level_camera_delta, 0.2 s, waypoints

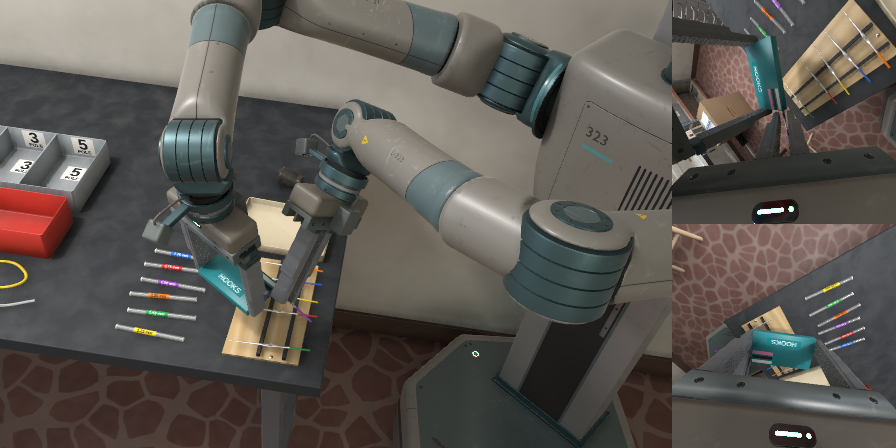R -104 722 633, 9 99 10, -73 0 69, 109. L -20 720 618, -37 85 -39, 58 53 61, 13. Camera 844, 5 68 73, 100 -7 0

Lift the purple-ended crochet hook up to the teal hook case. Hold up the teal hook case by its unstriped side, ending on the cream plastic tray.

R500500500500500500490 L510502491501500501500
